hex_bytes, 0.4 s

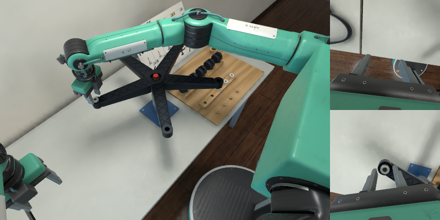R -290 576 473, -12 99 6, 31 -2 95, 38. L -321 505 114, 0 100 1, 69 -1 73, 72. Base. Camera 843, -3 82 57, 100 3 0

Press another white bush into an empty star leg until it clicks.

572A7466E8067CD8A6A388008077FD80080080058F800800800
